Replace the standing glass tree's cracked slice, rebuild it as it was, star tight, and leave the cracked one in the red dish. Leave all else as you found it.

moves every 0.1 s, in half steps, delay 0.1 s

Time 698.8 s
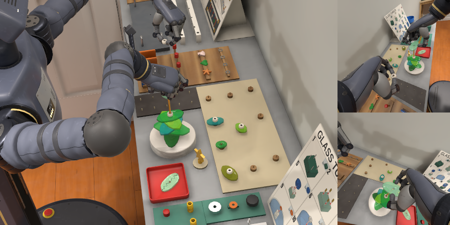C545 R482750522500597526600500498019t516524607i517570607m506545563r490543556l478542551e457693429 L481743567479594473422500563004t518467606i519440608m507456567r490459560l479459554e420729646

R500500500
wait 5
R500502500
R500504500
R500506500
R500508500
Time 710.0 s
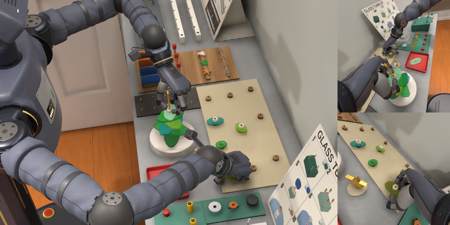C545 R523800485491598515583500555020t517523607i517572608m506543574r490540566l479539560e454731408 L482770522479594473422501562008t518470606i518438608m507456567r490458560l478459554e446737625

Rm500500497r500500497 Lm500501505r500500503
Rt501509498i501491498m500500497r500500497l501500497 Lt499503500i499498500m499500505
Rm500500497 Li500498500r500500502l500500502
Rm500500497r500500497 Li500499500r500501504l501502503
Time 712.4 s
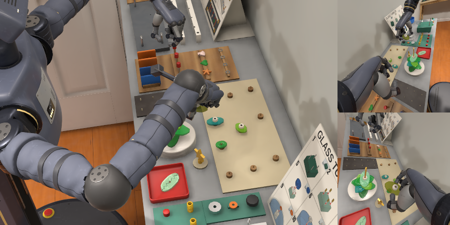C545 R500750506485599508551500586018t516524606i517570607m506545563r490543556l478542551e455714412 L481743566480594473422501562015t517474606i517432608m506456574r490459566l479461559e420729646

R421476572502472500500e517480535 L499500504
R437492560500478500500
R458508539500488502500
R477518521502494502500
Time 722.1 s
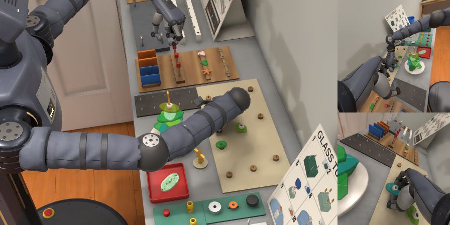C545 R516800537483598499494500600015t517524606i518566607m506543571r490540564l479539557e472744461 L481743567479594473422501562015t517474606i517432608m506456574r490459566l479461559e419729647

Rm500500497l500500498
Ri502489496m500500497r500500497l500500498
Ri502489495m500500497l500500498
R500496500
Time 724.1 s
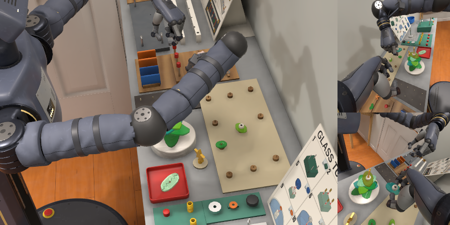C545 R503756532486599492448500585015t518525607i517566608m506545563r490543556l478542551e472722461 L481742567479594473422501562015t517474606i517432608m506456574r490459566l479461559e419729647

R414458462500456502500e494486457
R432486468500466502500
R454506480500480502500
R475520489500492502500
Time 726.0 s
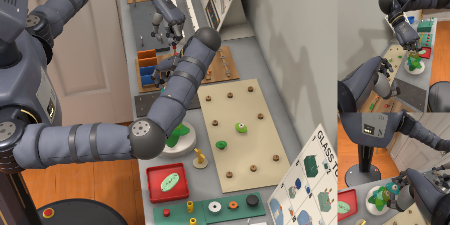C545 R483752522490598486420501561015t518525607i517566608m506545563r490543556l478542551e472721451 L481743567479594473422501562015t517474606i517432608m506456574r490459566l479461559e419729647

R500508500
R500510500
R500510500
R500508500
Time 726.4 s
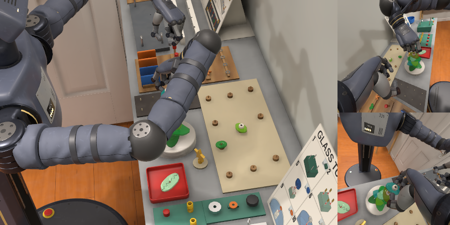C545 R483754522490598486420500561015t518526606i517566608m506545563r490543556l478542551e472722451 L481743567479594473422501562015t517474606i517432608m506456574r490459566l479461559e419729647

hold
hold
hold
R498514498
R500528498
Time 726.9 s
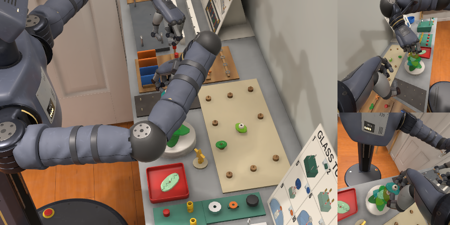C545 R483755523490598486420500561015t518526606i517566608m506545563r490543556l478542551e472723451 L481743567479594473422501562015t517474606i517432608m506456574r490459566l479461559e419729647

R500536500e501514496
R500538500e501514496
R500528500e499512494
R500516500
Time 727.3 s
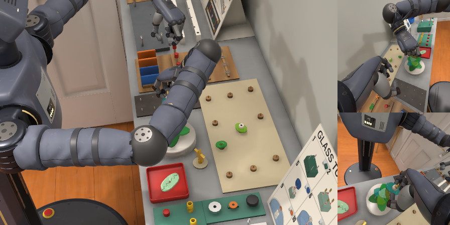C545 R483762522490598486421500561015t517526606i517566608m506545563r490543556l478542551e472726450 L481742567479594473422501562015t517474606i517432608m506456574r490459566l479461559e419729647

hold
hold
hold
Rt499505498i501491496
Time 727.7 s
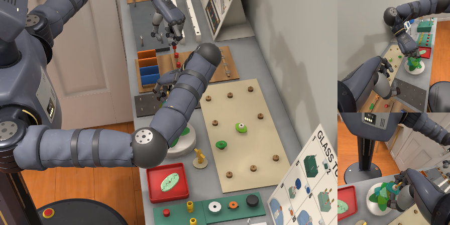C545 R483764522490598486420500561015t517526606i517566608m506545563r490543556l478542551e472727450 L481743567479594473422501562015t517474606i517432608m506456574r490459566l479461559e419729647

Rt500501499i501497499
Rt500499500i500501500
Rt500497500i500502500
Rt499496500i499503500
Rt499495500i499504500m500500501
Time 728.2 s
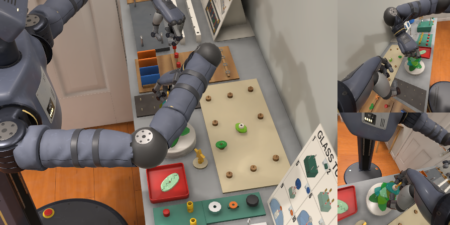C545 R483764522490598486420500561018t517524607i517568609m506545563r490543556l478542551e472727450 L481743567479594473422501562015t517474606i517432608m506456574r490459566l479461559e419729647

Rt499494500i499507499m500499505r500499502l500500503
Rt500498500i500505499m500500506r500498506l501498505
Rm500500506r500498504l500498503
Rm500500506r500498506l501498505
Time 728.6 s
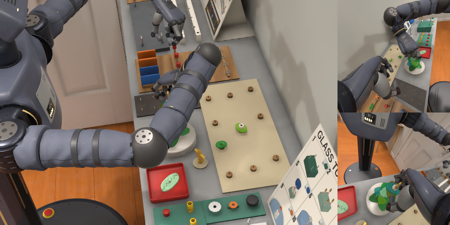C545 R483764522490598486420501561026t516518607i516575608m506545567r490542558l478541553e472727450 L481743567479594473422501562015t517474606i517432608m506456574r490459566l479461559e419729647

R498498500i500499500m500499505r500499505l500499504
R498488500m500499504
R500474500
R500454500r500500501
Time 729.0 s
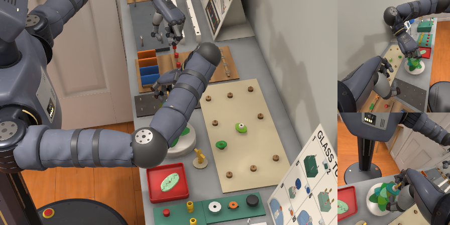C545 R483763522490598486420501561025t517519607i517574608m506544573r490540565l478539559e472727450 L481743567479594473422501562015t517474606i517432608m506456574r490459566l479461559e419729647

R500438500r500500501l501500501
R500436500
R502442498500502500500e497466508
R514458500500514500500e494472497
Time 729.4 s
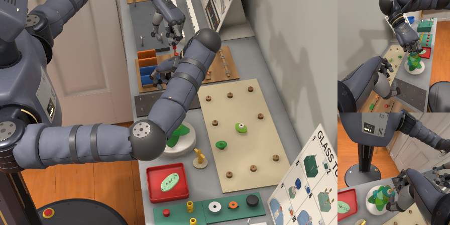C545 R483751523490598486420500561025t517519607i517574608m506544574r490540566l479539560e472722451 L481743567479594473422501562015t517474606i517432608m506456574r490459566l479461559e419729647

R534476503502534500500e496486487
R562494504502562498500e496492473
R588510504503584496500e495498463
R606530507503594494500e495506463 L500500498
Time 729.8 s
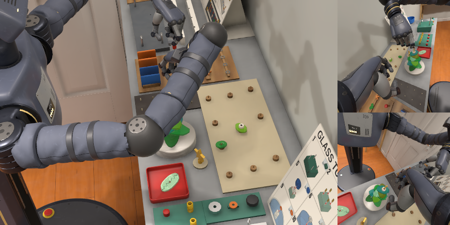C545 R490745523487599490439500580025t517519607i517574608m506544574r490540566l479539560e471717449 L481742567479594473422501562015t517474606i517432608m506456574r490459566l479461559e419729647

R616548510501596494500e496508473
R614564510501596494500
R606576510501596492500
R592590509499596492500
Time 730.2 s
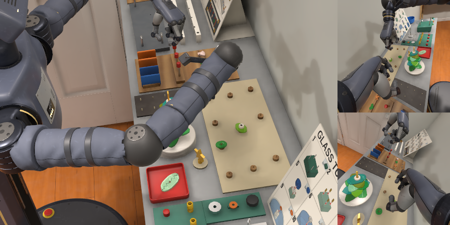C545 R514755526487599500507501600025t517519607i517574608m506544574r490540566l479539560e470719443 L481743567479594473422501562015t517474606i517432608m506456574r490459566l479461559e419729647

R578600507497594492500e500500500
R560608506497584494500e502492516
R542608506499568494500e505502525
R524594505499544496500e505512525
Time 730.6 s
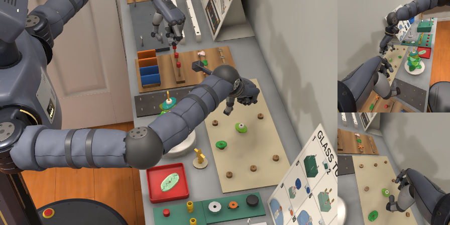C545 R531773527492600505564502577025t517519607i517574608m506544574r490540566l479539560e471720444 L481742567479594473422501562015t517474606i517432608m506456574r490459566l479461559e419729647

R508572503499524496500e505512521
R502546500
R498524500500502498500
R498512500500500500500
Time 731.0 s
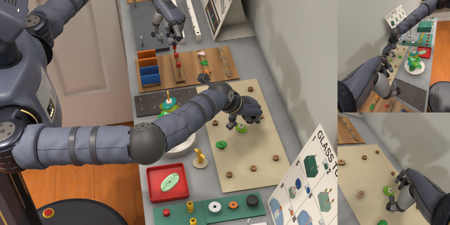C545 R535791528496600506583501555025t517519607i517574608m506544574r490540566l479539560e472723448 L481742567479594473422501562015t517474606i517432608m506456574r490459566l479461559e419729647

hold
R500502500
hold
hold
hold
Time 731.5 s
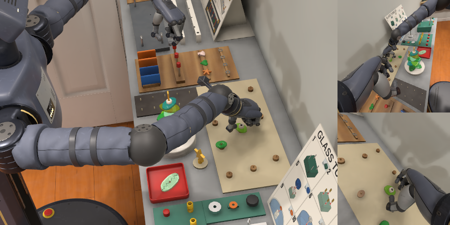C545 R535794528496600506583500555025t517519607i517574608m506544574r490540566l479539560e472724448 L481742567479594473422501562015t517474606i517432608m506456574r490459566l479461559e419729647

hold
R500510500
R500520500
R500526500
R500526500
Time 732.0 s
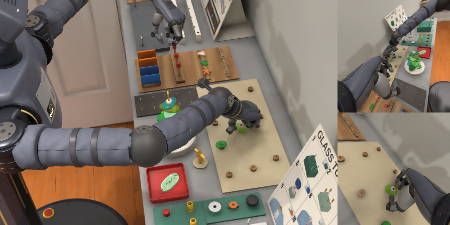C545 R535796528496600506583500555025t517519607i517574608m506544574r490540566l479539560e472725449 L481742567479594473422501562015t517474606i517432608m506456574r490459566l479461559e419729647

R500518500
R500510500
hold
hold
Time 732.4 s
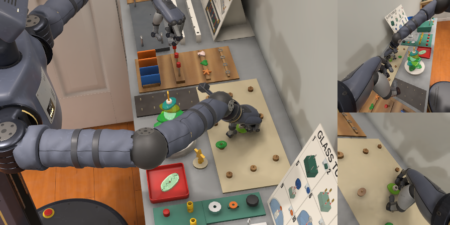C545 R536800528496600506583500555025t517519607i517574608m506544574r490540566l479539560e472728449 L481742567479594473422501562015t517474606i517432608m506456574r490459566l479461559e419729647

hold
Rt501508500i501492500
Rt501511500i502488500
Ri501488500
Rt500505500i500499500
R498500500t499499498i500497497m500500499r500500499l500500499
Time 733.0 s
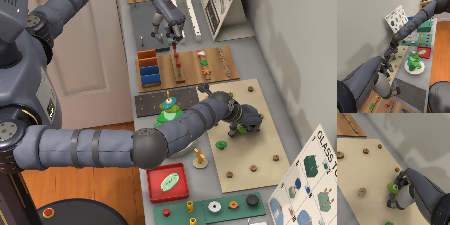C545 R535800528496600506583500555014t517526607i518567609m506544574r490540566l479539560e472728449 L481742567479594473422501562015t517474606i517432608m506456574r490459566l479461559e419729647

Rt500503497i501494496m500500497r500500497l500500497
Rt501505496i502490495
Ri501492497m500500497r500500497
Rt501508498i502490497m500500497r500500497l501501497
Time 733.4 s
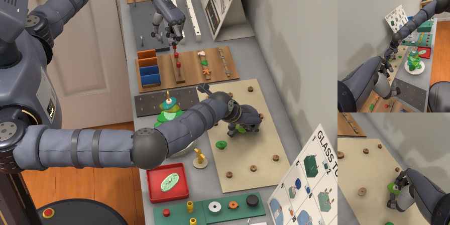C545 R535800528496600506583500555015t517525606i517566607m506544572r490540564l479539558e472728449 L481743567479594473422501562015t517474606i517432608m506456574r490459566l479461559e419729647

Rt500508498m500500497
Rm500500497r500500497
Rm500500497r500500497l500500498
hold
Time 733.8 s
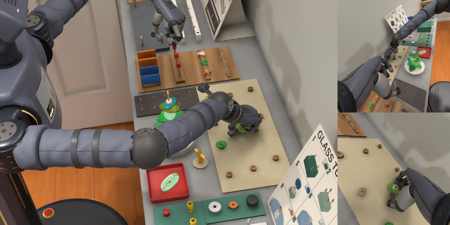C545 R535800528496600506583500555013t518526606i518566608m506544569r490540561l479540555e472728449 L481742567479594473422501562015t517474606i517432608m506456574r490459566l479461559e419729647

R500496500m500500497r500501497l500500498
R500492500
R500486500
R500484500m500501498r499501499l500501499
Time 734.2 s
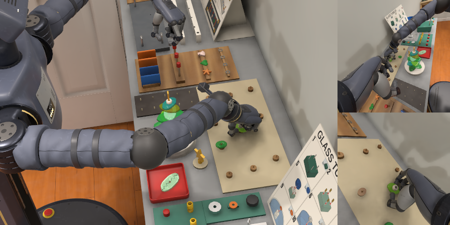C545 R535800528496600506583500555013t517526607i518566608m506544565r490541558l479540553e472727449 L481743567479594473422501562015t517474606i517432608m506456574r490459566l479461559e419729647

R500480500
R500478498
R500470498r500501499l500501499e498478498
R500464500
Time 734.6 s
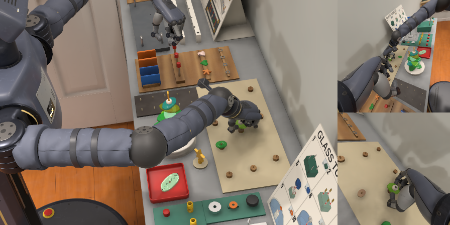C545 R535795528496600506583500555014t517526607i518566608m506545563r490542557l478541552e472725448 L481743567479594473422501562015t517474606i517432608m506456574r490459566l479461559e419729647

R498454500
R494442499
R484424498
R470406496e485442478
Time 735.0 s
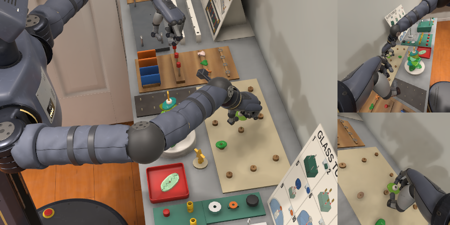C545 R535787528496600506583500555014t517526607i518566608m506545563r490542556l478542551e471720447 L481743567479594473422501562015t517474606i517432608m506456574r490459566l479461559e419729647

R450396495e478430471
R430398492500498500500e471430460
R415408490e466434455
R403420487
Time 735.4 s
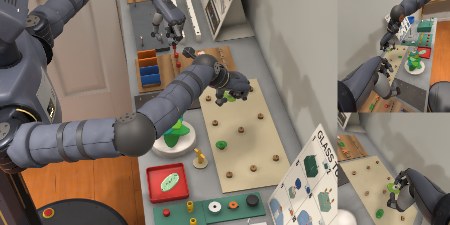C545 R525764527497600506583500556014t517526607i518566608m506545563r490542556l478542551e466706440 L481742567479594473422501562015t517474606i517432608m506456574r490459566l479461559e419729647

R393434485
R385446486500498502500e459452458
R389462489e461458464
R399480488e468470471
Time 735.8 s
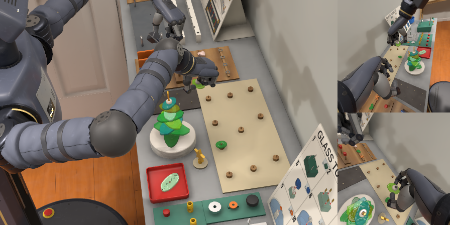C545 R502748524497600506583499556014t517526607i518566608m506545563r490542556l478542551e458694430 L481742567479594473422501562015t517474606i517432608m506456574r490459566l479461559e419729647

R420498491
R450512493
R474520496
R490520501
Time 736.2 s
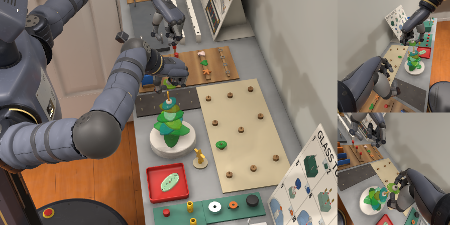C545 R484747522497600506582499557014t517526607i518566608m506545563r490542556l478542551e453689425 L481742567479594473422501562015t517474606i517432608m506456574r490459566l479461559e419729647

R498516502
R500510500
hold
hold
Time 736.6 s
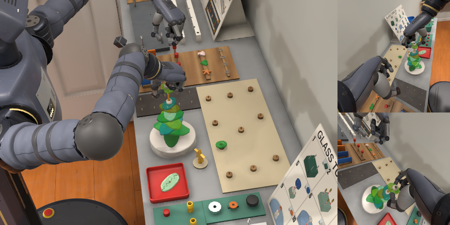C545 R483750522496600506582500557014t517526607i518566608m506545563r490542556l478542551e453690425 L481743567479594473422501562015t517474606i517432608m506456574r490459566l479461559e419729647

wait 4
R500502500
R500506498t502508497i501490495r500501500
R500508498
R500506498
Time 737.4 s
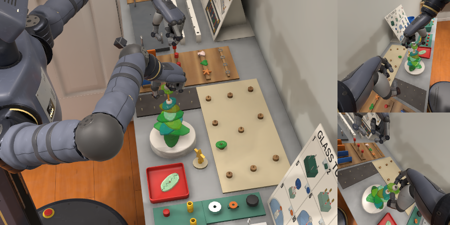C545 R483751522496600506582500557014t517526607i518566608m506545563r490542556l478542551e453691425 L481742567479594473422501562015t517474606i517432608m506456574r490459566l479461559e419729647

R500506500
R500508500
R500510500
R500510500
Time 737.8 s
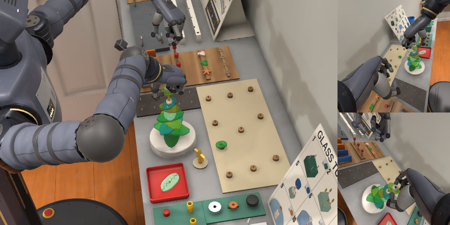C545 R483753521496600506582500557014t519526607i517565608m506545563r490543556l478542551e454691425 L481742567479594473422501562015t517474606i517432608m506456574r490459566l479461559e419729647

R500510500
R500510500
R500510500
R498510500
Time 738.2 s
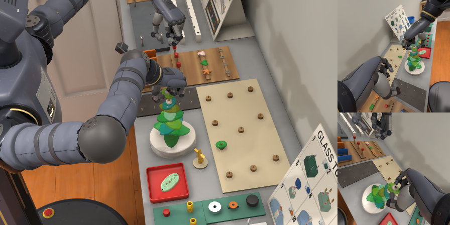C545 R483755521496600506582500557014t519526607i517565608m506545563r490543556l478542551e455692425 L481742567479594473422501562015t517474606i517432608m506456574r490459566l479461559e419729647

R498510500
R500510500e500498502
R500496500e500500500
Rt499508497
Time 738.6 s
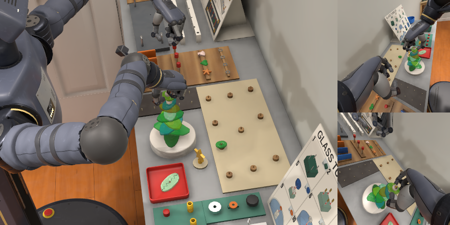C545 R483757521496600506582500557014t519526607i517565608m506545563r490543556l478542551e455693425 L481743567479594473422501562015t517474606i517432608m506456574r490459566l479461559e419729647

hold
hold
hold
hold
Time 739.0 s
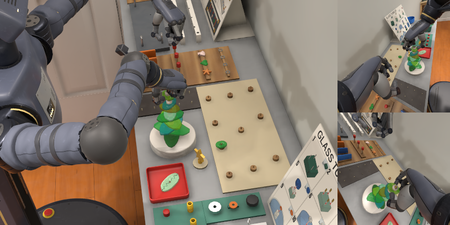C545 R483756521496600506582500557014t518526607i517565608m506545563r490543556l478542551e455693425 L481742567479594473422501562015t517474606i517432608m506456574r490459566l479461559e419729647

R500502500
R498506502500498498500
R498510502
R498510500
R498512500
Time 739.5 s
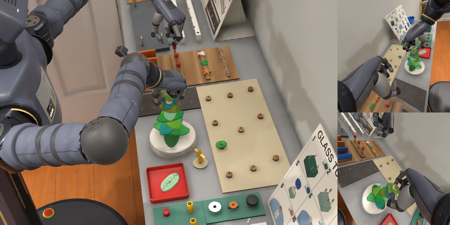C545 R483757521497600506582499557014t518527607i517566608m506545563r490543556l478542551e455694425 L481743567479594473422501562015t517474606i517432608m506456574r490459566l479461559e419729647

R500512500
R500510500
hold
hold
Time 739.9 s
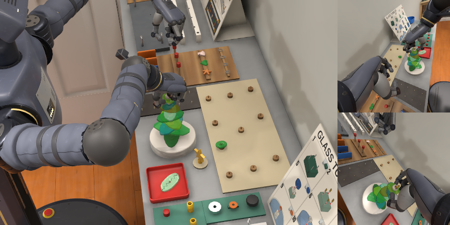C545 R483760522497600506582499557014t518526607i517566608m506545563r490543556l478542551e456695425 L481743567479594473422501562015t517474606i517432608m506456574r490459566l479461559e419729647

hold
Rt500504498i501494498
Rt500501500i500499500
Rt500499500i500501500
Rt500497500i500502499
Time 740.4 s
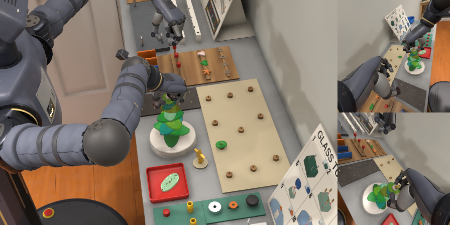C545 R483760521497600506582499557014t518526607i517566608m506545563r490543556l478542551e456695425 L481742567479594473422501562015t517474606i517432608m506456574r490459566l479461559e419729647

Rt500495501i500503499
Rt499494500i499506500m500499502r500499502l500499501
Ri499505500m500499506r500497503l500498504
Rt499499499r500496505l501497504
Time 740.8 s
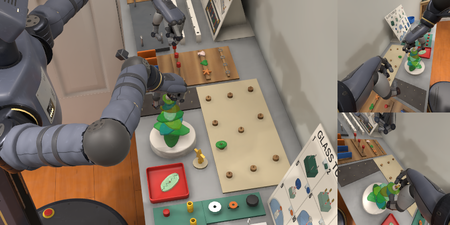C545 R483760522497600506582499557021t518522608i517570607m506545563r490543556l478542551e456695425 L481743567479594473422501562015t517474606i517432608m506456574r490459566l479461559e419729647

Rm500500506r500499506l501499505
Rm500500506r500500505
R498494500r500500503l500500503
R498478500r500500502l500499502
